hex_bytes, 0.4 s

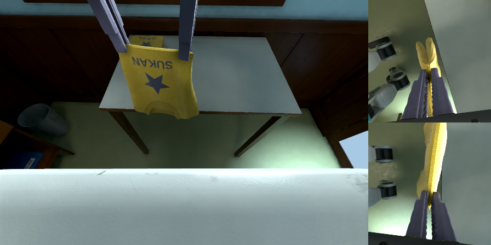R 2 187 291, -8 100 2, 19 0 98, 8. L -147 188 320, 8 100 -2, 19 0 98, 8. Base. Head 0 60. Camera 1256, 0 87 50, 100 0 0

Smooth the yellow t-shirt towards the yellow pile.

6EB85490380E80572EF0B7167E49217EF806741F01800800800800800
